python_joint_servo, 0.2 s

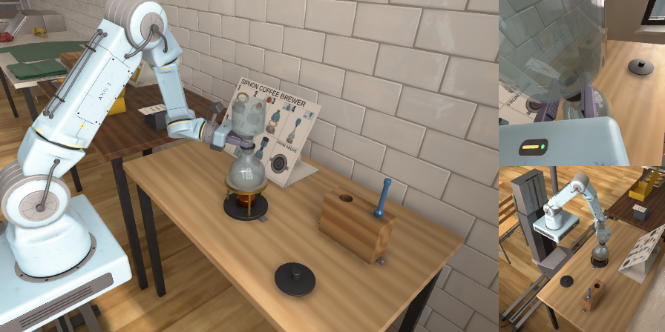R joints 1 36 17 126 -141 103 -54, 557 -72 230, 53 -84 -15, -84 -54 1, 30. Torso joints 492. Camera 36 -697 641, 56 65 -51, 76 -64 2
arm.servo_j([0.019, 0.637, 0.304, 2.201, -2.455, 1.794, -0.935])
arm.gripper.move(0.030)
torso.move(0.492)

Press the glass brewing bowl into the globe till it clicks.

arm.servo_j([0.023, 0.636, 0.308, 2.201, -2.448, 1.786, -0.938])
arm.gripper.move(0.046)
